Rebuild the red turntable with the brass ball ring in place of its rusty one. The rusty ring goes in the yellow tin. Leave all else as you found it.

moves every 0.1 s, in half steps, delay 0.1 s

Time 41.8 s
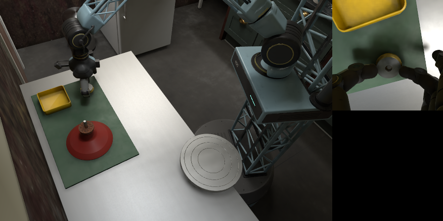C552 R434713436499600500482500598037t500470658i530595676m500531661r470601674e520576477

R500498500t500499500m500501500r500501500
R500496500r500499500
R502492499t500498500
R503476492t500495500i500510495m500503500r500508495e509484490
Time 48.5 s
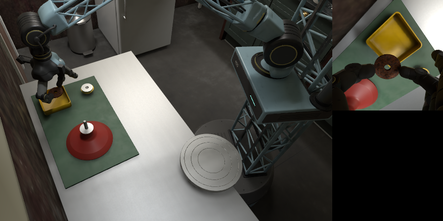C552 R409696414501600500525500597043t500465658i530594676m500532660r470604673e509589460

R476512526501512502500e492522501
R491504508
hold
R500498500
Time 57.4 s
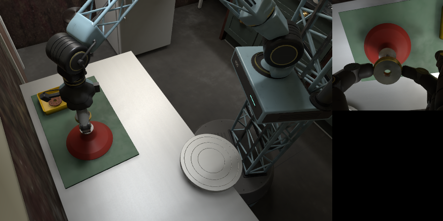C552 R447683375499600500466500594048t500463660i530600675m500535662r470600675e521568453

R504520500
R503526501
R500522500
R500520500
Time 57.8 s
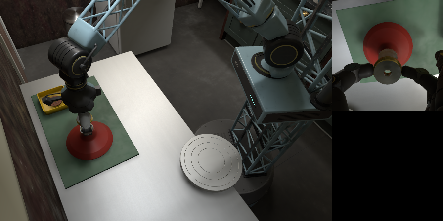C552 R448687375499600500466500594048t500463660i530600675m500535662r470600675e520570453

R500520500
R500524500
R500528500e492510492
R500532500e492512491
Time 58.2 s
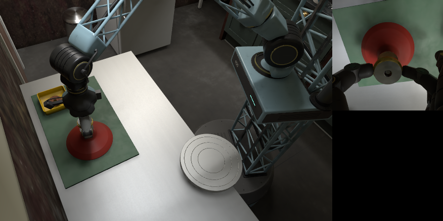C552 R447692375499600500466500594048t500463660i530600675m500535662r470600675e518572453

R502530499500500500500
R501524502
R500518500
R502510499
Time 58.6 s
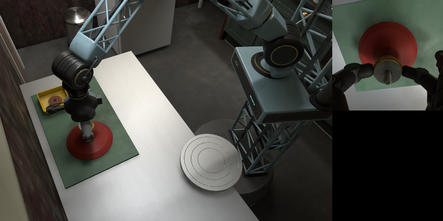C552 R447698375500600500466500594048t500463660i530600675m500535662r470600675e517574452

hold
hold
Rt500503499m500495498
R500496500t500501500m500498500
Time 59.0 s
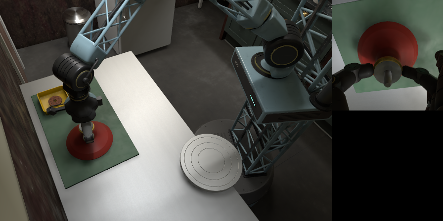C552 R447699375500600500466500594048t500463660i530600675m500535662r470600675e516575452

Rt500500501m500500501
R500492500m500501501
R500476500t500499501m500501502
R500458500t500499502m500501503
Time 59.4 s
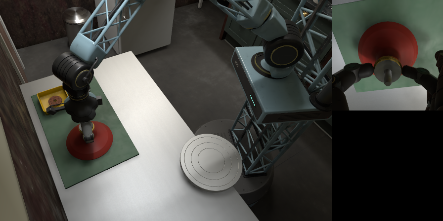C552 R447698375500600500466500594050t500462661i530600675m500536663r470600675e516575452

R501450502t500497504m500502505
R501450502t500498503i500511493m500502503r500511493
R500450500i500518488r500518488
R500454500t500499500i500519487r500519487
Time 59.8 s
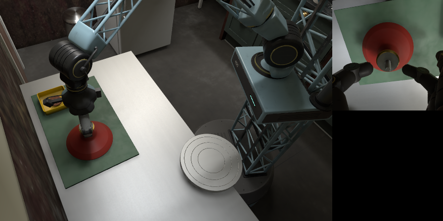C552 R448687375499600500466500594055t500460665i530604672m500539668r470604672e519570453

R498472501i500514489r500514490
R499490498i500509493m500501500r500509493
Rt500499501i500506495r500505495
Rt500499501r500503497
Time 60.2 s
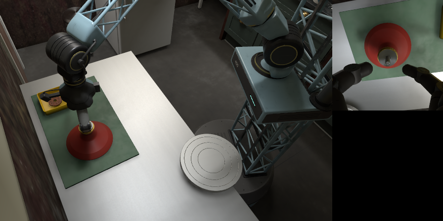C552 R447682375499600500466500594056t500459665i530623659m500539668r470622659e521568454

hold
Rt500493505i500496503m500507504r500499500
Rt500476512i500489509m500523511r500490508
Rt500464512i500480514m500540511r500479513
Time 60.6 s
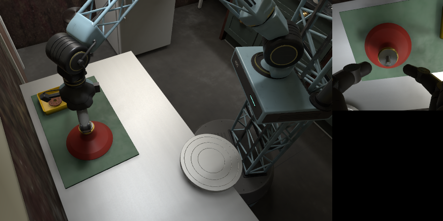C552 R447682375500600500466500594064t500455668i530620661m500543670r470619662e521568453

Rt500456506i500474515m500538507r500475514
Rt500469500i500480510
Rm500510500r500489505
Rt500493498m500507499
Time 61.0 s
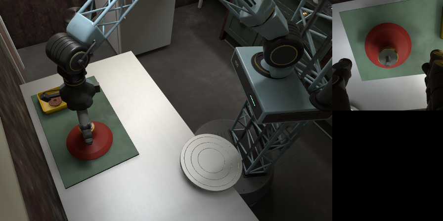C552 R447682375500600500466500594149t500412677i530591680m500584679r470594677e521568453

Ri500500499
R503500501t500500499i500498500m500501499r500497500
R511500500503498501500t500505500i500494500m500495499r500494500
R524498496504498505500t500509500i500492500m500491500r500492500e516476487
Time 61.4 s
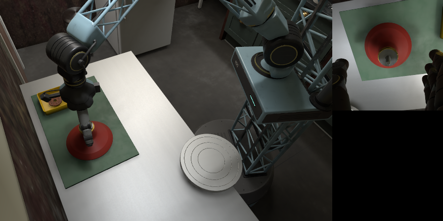C552 R448682375500600500466500594152t500409676i530589679m500588679r470589679e521568453

R547498488508496509500t500510499i500490499m500490499r500490499e532458479
R570496485512494512500t500510499i500490499m500490499r500490499e546446471
R592496480515492515500t500509500i500489500m500490500r500489500
R603494477517490519500t500507500i500490500m500490500r500490500
